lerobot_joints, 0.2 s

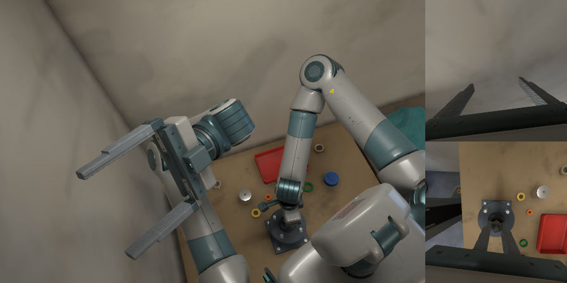R joints 97 6 -129 136 -115 59 -117, 327 -38 161, 0 0 -100, 95 -32 0, 27. L joints 91 0 -26 125 -111 -83 -166, 238 323 946, -36 88 30, -60 3 -80, 128. Torso joints 857. Camera -9 212 1379, 53 -12 -84, -45 -88 -16
{"right_j1.pos": 97.5, "right_j2.pos": 6.0, "right_j3.pos": -129.3, "right_j4.pos": 136.0, "right_j5.pos": -114.6, "right_j6.pos": 58.6, "right_j7.pos": -117.0, "right_grip.pos": 21, "left_j1.pos": 90.8, "left_j2.pos": -0.4, "left_j3.pos": -25.7, "left_j4.pos": 125.4, "left_j5.pos": -111.3, "left_j6.pos": -82.7, "left_j7.pos": -165.9, "left_grip.pos": 100, "t1.pos": 857.2}

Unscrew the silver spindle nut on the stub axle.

{"right_j1.pos": 100.2, "right_j2.pos": 3.5, "right_j3.pos": -132.2, "right_j4.pos": 136.3, "right_j5.pos": -115.9, "right_j6.pos": 54.8, "right_j7.pos": -135.0, "right_grip.pos": 0, "left_j1.pos": 90.9, "left_j2.pos": -0.4, "left_j3.pos": -25.7, "left_j4.pos": 125.2, "left_j5.pos": -111.2, "left_j6.pos": -82.8, "left_j7.pos": -165.9, "left_grip.pos": 100, "t1.pos": 856.5}
